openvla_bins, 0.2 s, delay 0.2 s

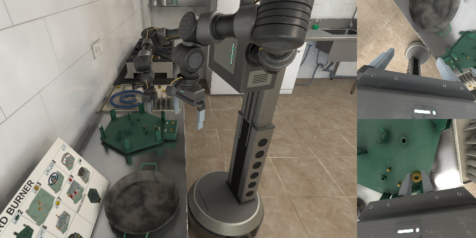R -170 -61 1342, 1 83 55, 24 -54 81, 25. L 31 -5 754, 1 84 55, -62 -42 66, 110. Base. Camera 790, -1 -84 -54

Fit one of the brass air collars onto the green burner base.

124 143 117 129 123 126 3 128 128 128 128 128 128 255 128 128 128
